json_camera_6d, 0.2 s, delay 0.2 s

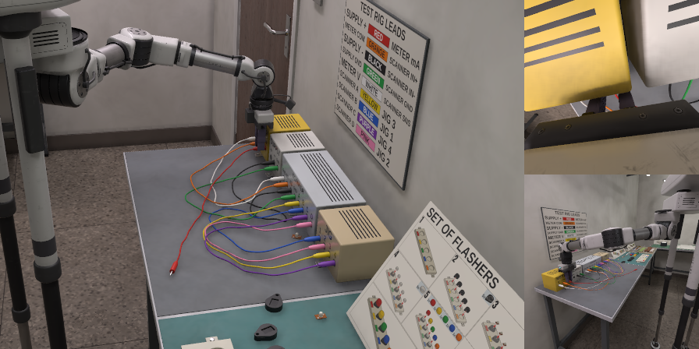R -7 -90 2050, -4 88 47, 25 47 -85, 19. Base. Camera 946, 5 -88 -47
{"arm": {"position": [-0.007, -0.090, 2.050], "rotation": [0.968, -0.083, 0.237, 0.248, 0.467, -0.849], "gripper": 0.019}, "base": [0.000, 0.000, 0.000]}

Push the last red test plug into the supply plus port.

{"arm": {"position": [-0.029, -0.108, 2.022], "rotation": [0.994, -0.012, 0.105, 0.098, 0.475, -0.875], "gripper": 0.019}, "base": [0.000, 0.000, 0.000]}
